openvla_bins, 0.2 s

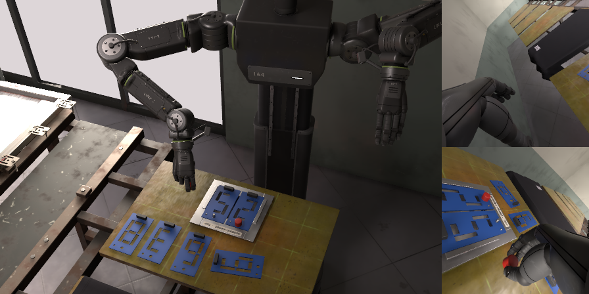R -91 114 1593, 3 73 68, 8 68 -73, 13, tips 12 26 104, 20 51 105, 5 51 105, -8 35 48, -18 35 43. L 377 -47 1250, 4 73 68, 22 -67 71, 81, tips 13 10 103, 18 -89 104, 3 -90 105, -11 -90 102, -24 -88 86. Base. Camera 1221, -4 -73 -68

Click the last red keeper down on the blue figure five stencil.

146 143 110 128 146 145 0 128 128 128 128 128 128 128 128 128 128 128 128 128 128 128 128 128 128 128 128 128 255 128 128 128 128 128 128 128 128 128 128 128 128 128 128 128 128 128 128
